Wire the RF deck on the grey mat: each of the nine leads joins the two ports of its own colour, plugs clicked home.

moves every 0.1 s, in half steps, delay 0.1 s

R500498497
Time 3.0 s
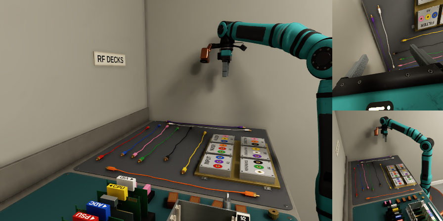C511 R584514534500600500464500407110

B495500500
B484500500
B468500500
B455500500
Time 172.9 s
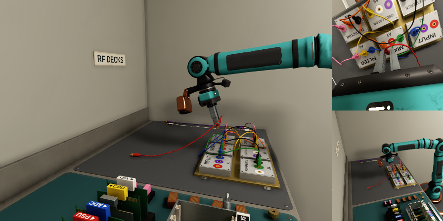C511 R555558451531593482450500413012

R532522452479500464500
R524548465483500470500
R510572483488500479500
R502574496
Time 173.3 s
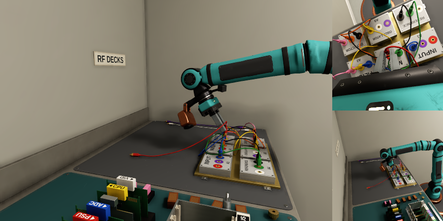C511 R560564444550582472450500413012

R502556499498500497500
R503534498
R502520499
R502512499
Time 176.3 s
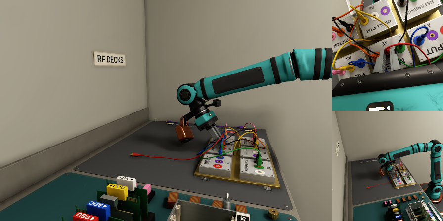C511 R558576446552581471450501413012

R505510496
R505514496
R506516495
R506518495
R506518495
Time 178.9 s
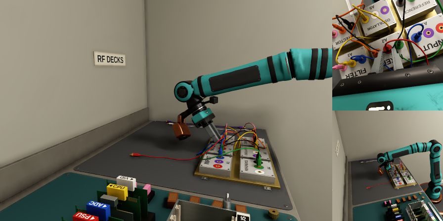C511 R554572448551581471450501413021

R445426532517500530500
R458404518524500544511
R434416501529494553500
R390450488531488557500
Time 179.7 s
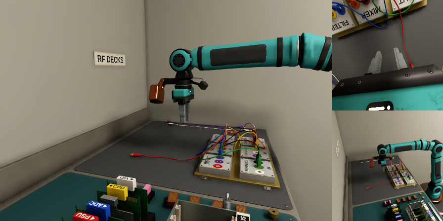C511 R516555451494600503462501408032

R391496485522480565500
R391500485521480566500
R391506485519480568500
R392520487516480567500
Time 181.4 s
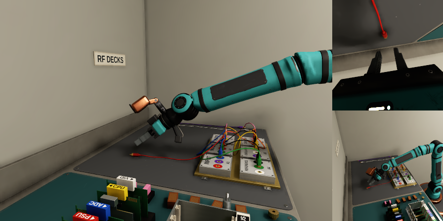C511 R475575447421561511486500401032

R494548502500500500468
R502508499
hold
hold
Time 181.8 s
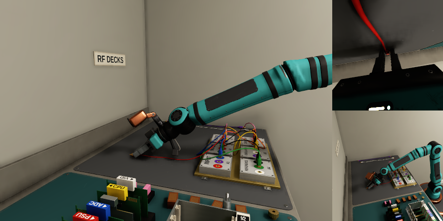C511 R472587447421560511486500401013

hold
hold
R508468497499500496500
R514436492499500491500
R528398485498500484500
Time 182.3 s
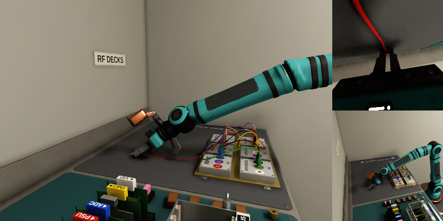C511 R473584447422562510487500401012

R544382478497500475500
R561378471497502465500
R574384466494502457500
R592404456493502449500
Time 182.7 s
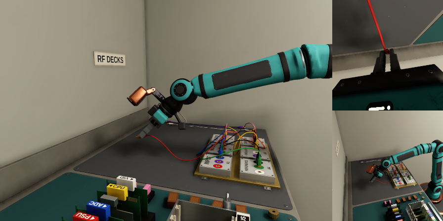C511 R481564442434574509486500401012

R606426449492502441500
R617456440492502434500
R622478440490502431500
R625494437490500431500
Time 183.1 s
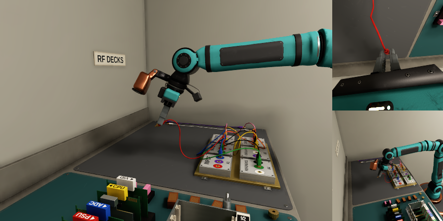C511 R501551433466594506484501401012

R627500436488500432500
R630508434488502432500
R629518432488502435500
R613528441490500445500
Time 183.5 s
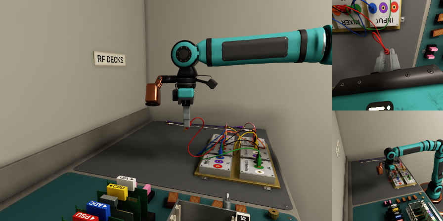C511 R524552421508600500483501401012

R589532453492500461500
R553524471494500477500
R524512485
hold
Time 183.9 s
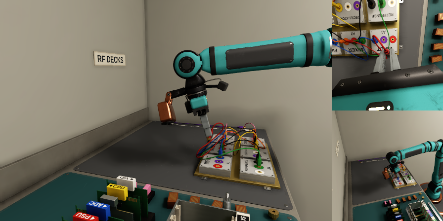C511 R539557414530595495483501401012

R502500499
hold
R502500499500496500500
R506500495500484493500
R511500492498472484500
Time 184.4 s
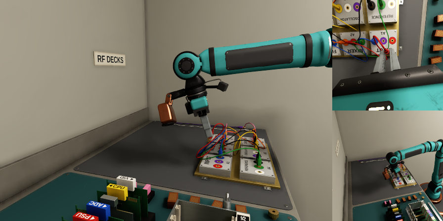C511 R539557413531595495484500401012

R515502487500460476500
R516502484501454474500
R517502483503450473500
R519502482505450472500
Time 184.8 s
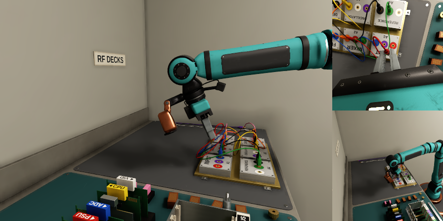C511 R541558411544590505511501401012

R517510483507452473500
R516524484510456476500
R512550489507470485500
R506572495
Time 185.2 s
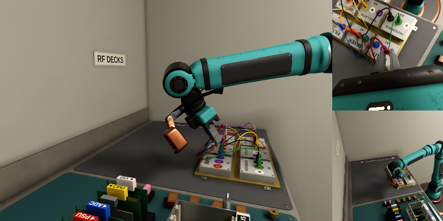C511 R544560408554581522537501407012

R503570500
R501554502
R503536500
R503524500
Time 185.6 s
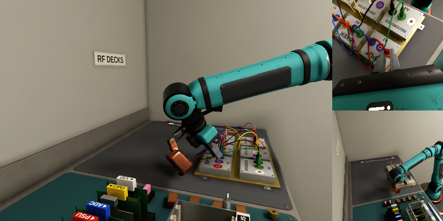C511 R544573407555579527543501410012

R503518500
R504516502500500500500
R504518502
R507520503
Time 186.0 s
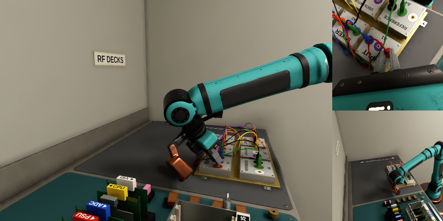C511 R544576407555579527543501410012

R507520503
hold
hold
R507516503
R507518503
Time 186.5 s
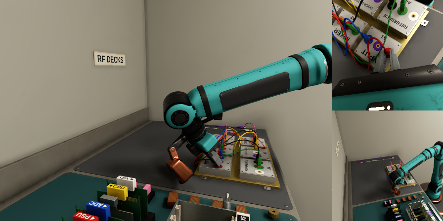C511 R544578407555579527543501410012

hold
hold
R503508500
R502498499
R502496499
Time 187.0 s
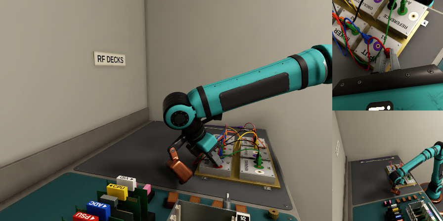C511 R544578407556579527543501410012

hold
hold
R502496499498500501510
R502496499498500501509
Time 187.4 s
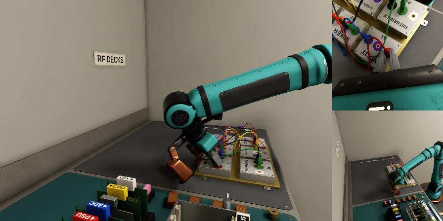C511 R544578407555579527543501410012

hold
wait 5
R501496502
hold
hold
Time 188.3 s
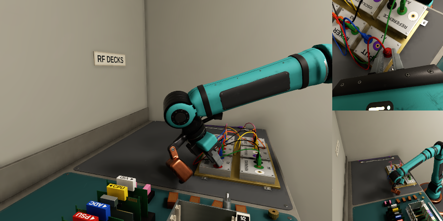C511 R544577407555580526543500410021

hold
R485476493
R467456485
R443448472497500507500
R431448466494500516500
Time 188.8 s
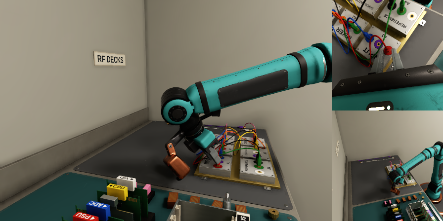C511 R541574406555580526543500410021

R443426472485500533500
R465402493478502545511
R485414548479506542500
R489450601486510532500
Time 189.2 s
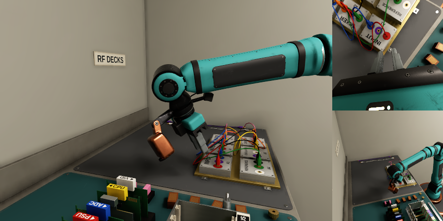C511 R530561401540590519543501410031

R483484638489514525500
R485494647491516526500
R487494647491518529500
R487494647491520531500
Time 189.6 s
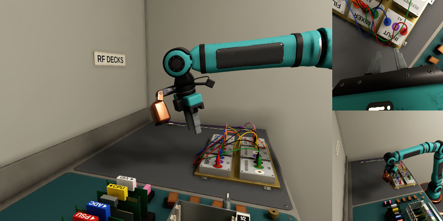C511 R527555423523597508535500406032

R487498647490520534500
R486500648493520535500
R487498650494520536500
R487496650496522535500
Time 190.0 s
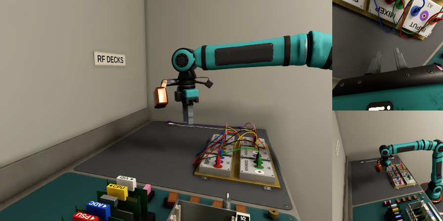C511 R525555450503600500522500403032

R487498650496522535500
R486500648497522534500
R484500649498522536500
R484498649500522537500
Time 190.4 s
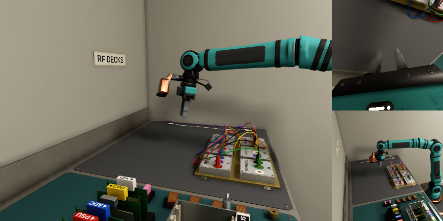C511 R522555478481598498509499400032

R485498651501522536500
R485496651502522538500
R485498651504522536500
R485498651504522536500
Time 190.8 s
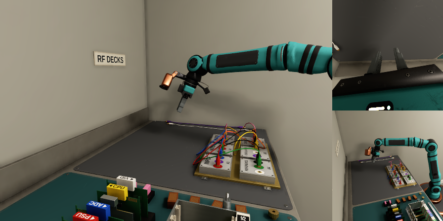C511 R519554506458591502495499400032

R484498652507522537500
R484500652507522537500
R484508649508522536500
R486522645510522535500
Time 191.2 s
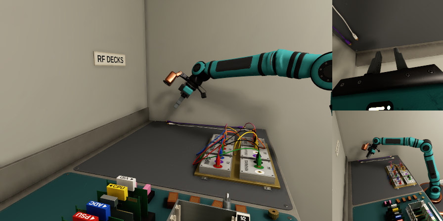C511 R516555535439579511481499402032

R487552630509520530500
R489578609508516524500
R492588575507512517500
R495574545505508511500
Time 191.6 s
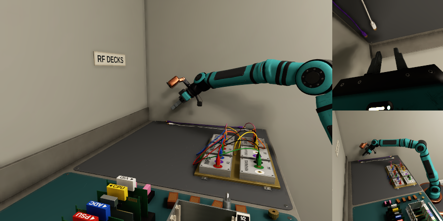C511 R514563560428565522469499405032

R500542520
hold
hold
hold
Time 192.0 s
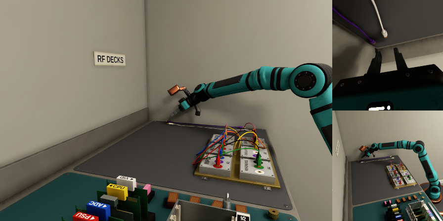C511 R513573566425561526466499406032

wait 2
R499496496
hold
R501496494
hold
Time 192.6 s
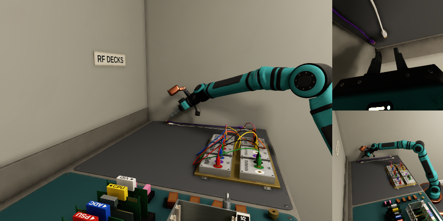C511 R513573566426561526466499406032

hold
hold
R491544501501500502500
R486586505502500503500
R486586505
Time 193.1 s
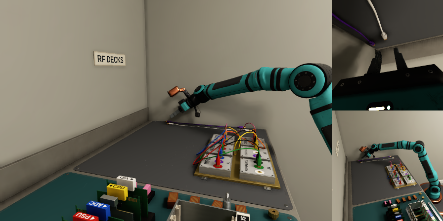C511 R512578566425561527466500406032

R494542502501500502468
R500506497
hold
hold
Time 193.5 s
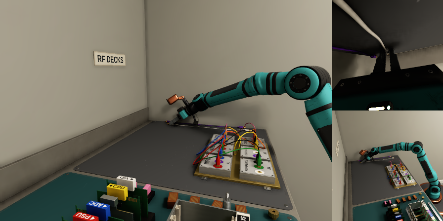C511 R510587567424560527466500406012

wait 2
R503472493497496485500
R506442488491492470500
R514402475487484455500
R524380461486476446500
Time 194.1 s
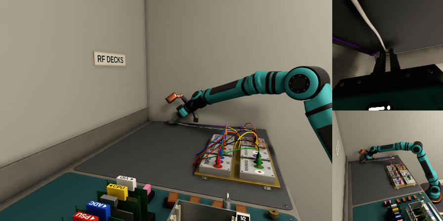C511 R510583566429566524469500405012

R533370447489468444500
R541370434491462447500
R549384421495454452500
R554404407498448457500
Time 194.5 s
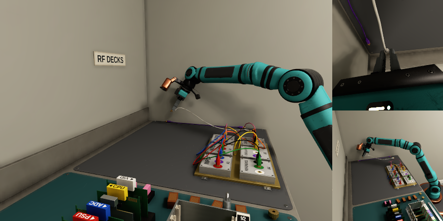C511 R516561557453588507487501401012

R561436392503440463500
R566464383505436469500
R570484378506434474500
R569492377507432475500
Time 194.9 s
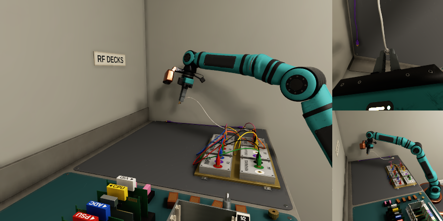C511 R526548539476597496523502403012

R571496375508432477500
R571498375512432479500
R571498375514432482500
R571498375516432484500
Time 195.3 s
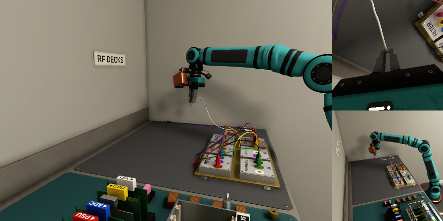C511 R539547517493600496562501421012

R572498377517432486500
R569498377516434488500
R571498375516432491500
R571498375515432494500
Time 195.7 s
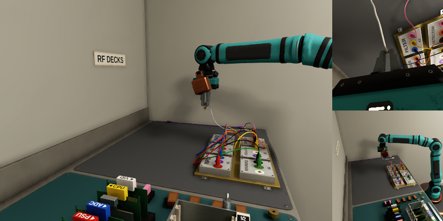C511 R552547494502600506589501455012

R573496376515432497500
R571496375513432498500
R571496375512432499500
R571498375511432502500
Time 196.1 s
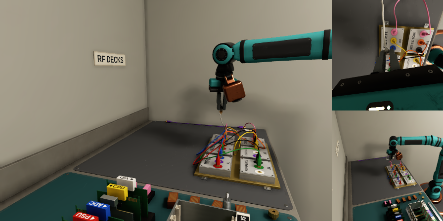C511 R565547471500599517600500499012

R572500374512432503500
R572504374511432505500
R572516377511436505500
R568530382509440506500
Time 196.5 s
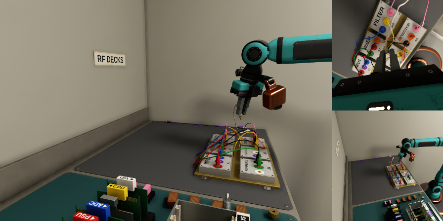C511 R578548448489597523591500542012

R558544402506454505500
R545548426502468503500
R524534458500482503500
hold
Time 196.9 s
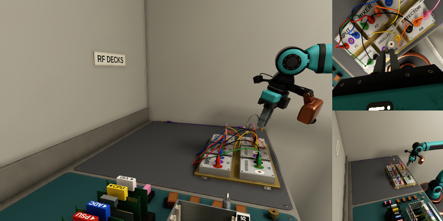C511 R589555429479595523573499569012

hold
hold
R502498499
hold
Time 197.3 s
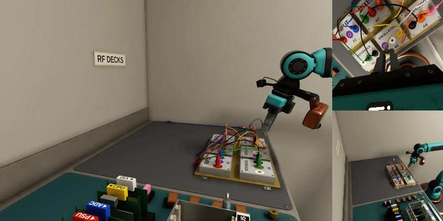C511 R590557427477595522570500571012

hold
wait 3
R498500514513500511500
R497504530525500521500
R496512540535500532500
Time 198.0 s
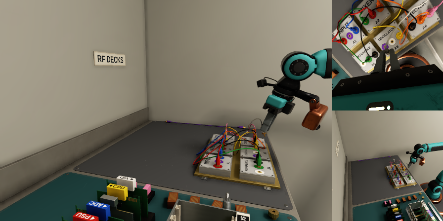C511 R589558428474593526570500571012

R496524540535500534500
R497550527526500526500
R499574513
R500574503
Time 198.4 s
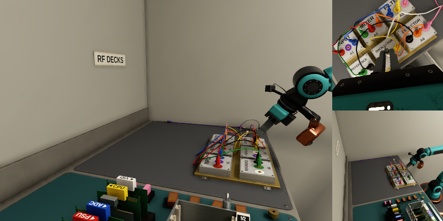C511 R589564434459581542571499571012

R500556500
R500536500
R502526499
R500522500
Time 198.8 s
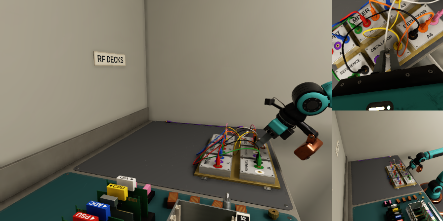C511 R588575435458580543570498571012

R500520503
R500522503
R498526504
R498524504
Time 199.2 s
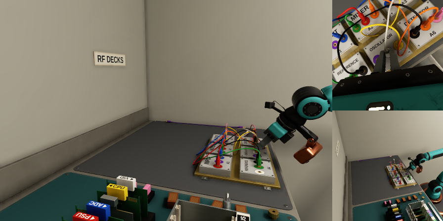C511 R588577434457579543570499571012

hold
R499516506
hold
hold
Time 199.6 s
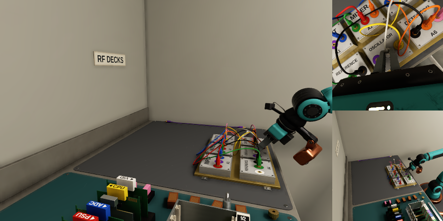C511 R588578435457579543570499571012

R501506502
R503498500
R503496500
hold
hold
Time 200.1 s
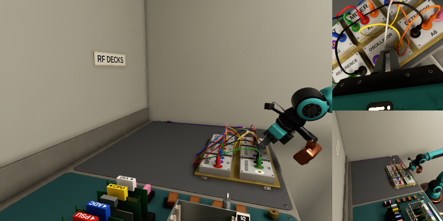C511 R588578435458580543570499571012

R503496500500502500510
R503496500500502500509
hold
hold
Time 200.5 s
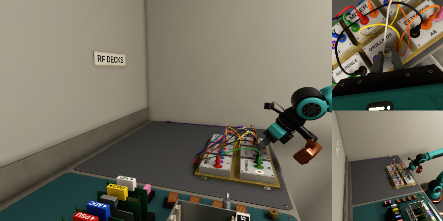C511 R588578435458580543571499571021

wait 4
R501500502
hold
hold
hold
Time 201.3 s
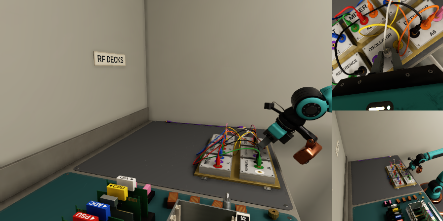C511 R588578435458580543571499570021

R515476487
R529456472
R549446452496500495500
R558448446489500488500
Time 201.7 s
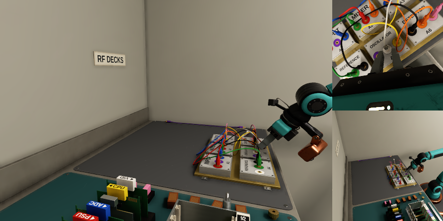C511 R592573432459580543571499570021

R547426456474500474500
R529400475464504464511
R512388506466522470500
R505396534476544480500
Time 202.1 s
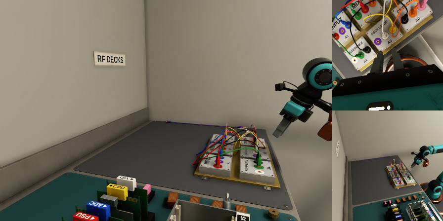C511 R600555425476593528574499567032

R508420556483560487500
R507444564485564489500
R507464569484566492500
R505472565485566493500
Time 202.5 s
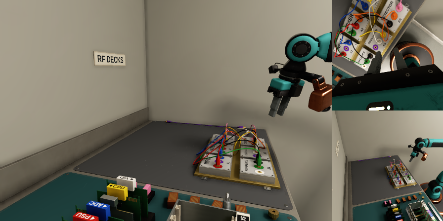C511 R601544434491597524592499539032

R506480560485566496500
R506488553486566498500
R508494549486566501500
R507498544484566502500
